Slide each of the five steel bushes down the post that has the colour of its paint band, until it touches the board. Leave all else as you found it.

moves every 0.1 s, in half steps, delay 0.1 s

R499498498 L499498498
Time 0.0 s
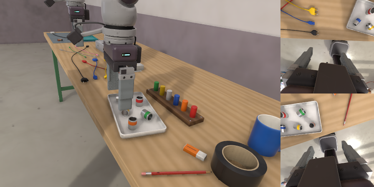C526 R490554348500600500536500407094e454445318 L440543437499600500537500407094e409432404

R499504498 L499502498
R499516498e500520500 L498516497e501520502
R499534498e500536500 L498534497e500536500
R498546497e503548501 L499546498e503548501
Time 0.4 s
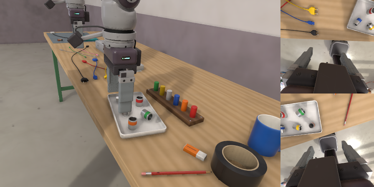C526 R490558348500600500536500407094e454449318 L439548437499600499537500407094e409436404

R498550497e504548502 L501548497e504548502
R501546497e503546501 L501546497e504546502
R501540497e500544500 L499540498e501542502
R499534498e499540498 L498534497e499540498
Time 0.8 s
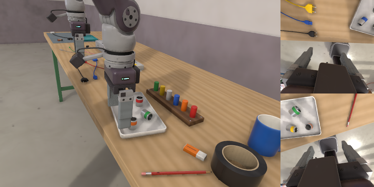C526 R490568348500600500536500407094e454457319 L440557437499600500537500407094e410444404

R498522497e498530497 L498522497e497532495
hold
hold
hold
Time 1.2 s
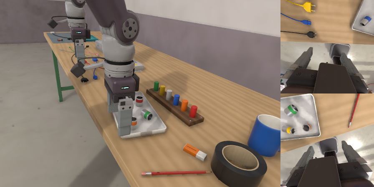C526 R490571348500600500536500407094e454463318 L440561437500600500537500407094e409449404

hold
R499500498
R498500504499504496460
R498498516500510486460
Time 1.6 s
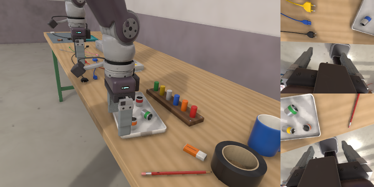C526 R490572349501600499535499406086e454463318 L440561437499600500537500407094e409450404

R501496526498516475463
R501496533499520470500
R500496539499522467500
R501496540501524466500
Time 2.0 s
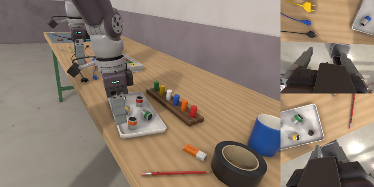C526 R490571356521598496520492402049e447463324 L440561437499600500537500407094e409450404

R504498541504524463500
R503500539507522464500
R503502539507522464500
R504504538507522464500
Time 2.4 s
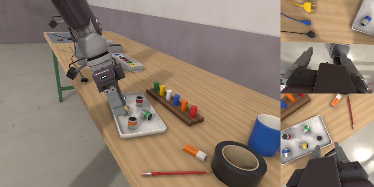C526 R491571364542590494504492400049e441467328 L440561437499600500537500407094e409450404

R506510534507520464500
R507518529509518463500
R508522519509514470500
R506520508506508484500
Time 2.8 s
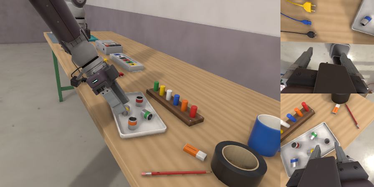C526 R493575372564576491487499401049e435480336 L440561437499600500537500407094e409450404

R503514498
R503510493
hold
hold
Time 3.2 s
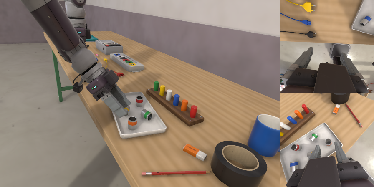C526 R494577372566575491485500401049e435482336 L440561437499600500537500407094e409450404

hold
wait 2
R499498496
R498498494
hold
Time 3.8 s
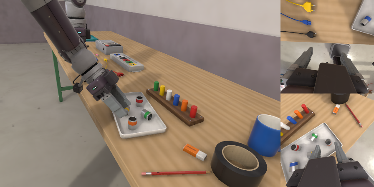C526 R494577372566575491486500401049e435482336 L440561437499600500537500407094e409450404

hold
hold
R510502493
R519512489499502498500
R522530490
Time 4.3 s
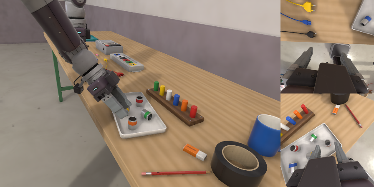C526 R496578371566574490485500401049e436483336 L440561437500600500537500407094e409450404

R519542492
R511538495
R505526497
R501512497
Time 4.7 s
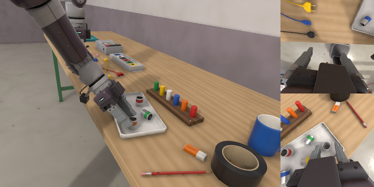C526 R499586370566574489484499401049e439490337 L440561437499600500537500407094e409450404

R501502497
hold
R499500498500500500460
R499498498500500500460
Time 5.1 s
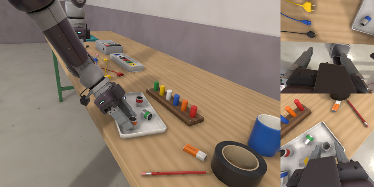C526 R499587370566574489485500401043e439491337 L440561437499600500537500407094e409450404

R499498498500500500472
hold
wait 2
R501484497500498500500
R503466501501494502500
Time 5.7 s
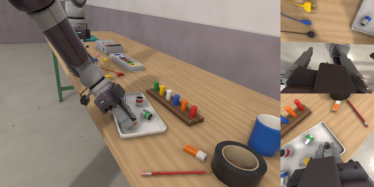C526 R499586370566574490485500401027e439490337 L440561437499600500537500407094e409450404

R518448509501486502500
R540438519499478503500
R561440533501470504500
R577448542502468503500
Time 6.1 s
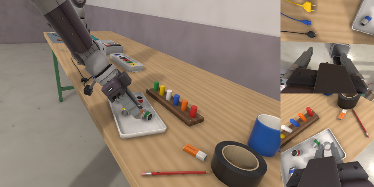C526 R507575375565576500501499400027e442482334 L439561437500600500537500407094e409450404

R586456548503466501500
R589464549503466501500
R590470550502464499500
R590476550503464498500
